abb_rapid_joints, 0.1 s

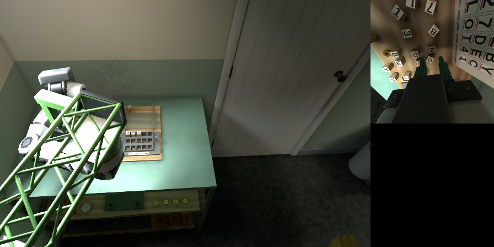R joints -93 68 84 89 -68 -95 -109, 677 356 107, 0 0 -100, 90 43 0, 33. Torso joints 499. Base. Camera -30 -364 1266, 59 14 -79, 31 -95 6
MoveAbsJ [-93.5,68.0,83.8,88.8,-68.1,-95.2,-108.8], vmax, fine, tool0;
g_MoveTo 32.8;
Set_torso [499.5];
Set_base [0.0,0.0,0.0];

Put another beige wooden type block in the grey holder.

MoveAbsJ [-94.0,66.6,81.0,83.7,-65.8,-95.5,-125.7], vmax, fine, tool0;
Set_base [-0.1,0.2,0.0];
